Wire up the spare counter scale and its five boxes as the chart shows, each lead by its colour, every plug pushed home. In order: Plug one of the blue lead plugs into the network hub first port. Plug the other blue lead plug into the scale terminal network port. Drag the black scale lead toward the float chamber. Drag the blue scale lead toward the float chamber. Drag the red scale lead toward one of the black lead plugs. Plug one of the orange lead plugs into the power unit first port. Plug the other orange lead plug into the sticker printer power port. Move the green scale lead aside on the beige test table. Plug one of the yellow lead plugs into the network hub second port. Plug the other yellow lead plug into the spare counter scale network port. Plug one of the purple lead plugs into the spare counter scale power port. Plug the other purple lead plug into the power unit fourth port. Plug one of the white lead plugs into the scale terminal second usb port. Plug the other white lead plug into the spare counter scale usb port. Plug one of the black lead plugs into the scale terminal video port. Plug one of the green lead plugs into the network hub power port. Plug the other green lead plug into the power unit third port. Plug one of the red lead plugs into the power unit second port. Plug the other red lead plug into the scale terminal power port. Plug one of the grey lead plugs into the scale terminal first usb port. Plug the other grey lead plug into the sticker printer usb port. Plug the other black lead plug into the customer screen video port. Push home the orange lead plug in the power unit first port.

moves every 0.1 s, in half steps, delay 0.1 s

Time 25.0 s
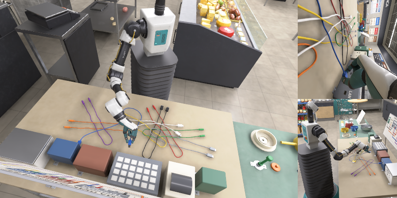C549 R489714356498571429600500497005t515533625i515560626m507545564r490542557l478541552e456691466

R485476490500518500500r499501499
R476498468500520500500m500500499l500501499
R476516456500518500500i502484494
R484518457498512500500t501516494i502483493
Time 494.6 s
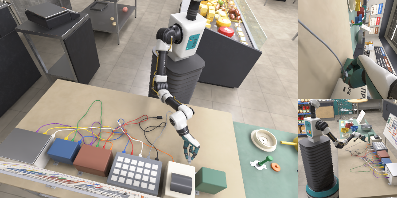C549 R569714334487570430598500481003t515536624i516562626m506545563r490543556l478542551e533693445

R472504472500502500500
R490500482
hold
hold
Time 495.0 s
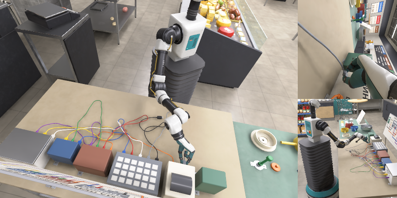C549 R564715329486571431598500480003t515536624i516562626m506545563r490543556l478542551e529690442

R499496504
hold
R499498496
R498498488
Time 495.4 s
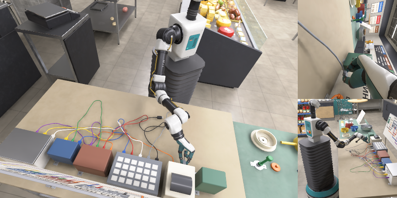C549 R563715329486571431598500480003t515536624i516562626m506545563r490543556l478542551e529690441

R496496485
R497494490
R499496494
R499496494t503514495
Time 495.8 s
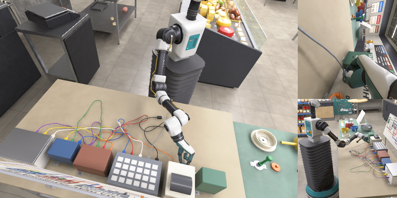C549 R563715326486571431598500480003t515536624i516562626m506545563r490543556l478542551e530689439

R497494493
R497494493t502516495i502483494
R497496495t501519493i502480492
Rt501522492i503477491
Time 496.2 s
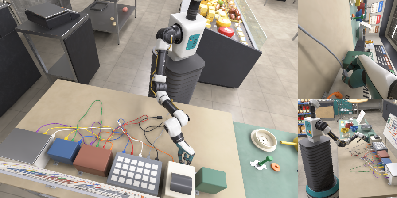C549 R563715325486571431598500480003t517536624i516562626m506545563r490543556l478542551e530688438

Rt501525490i504475490
Rt501527488i505472488
Rt502530487i503469486
Rt502530486i499470485
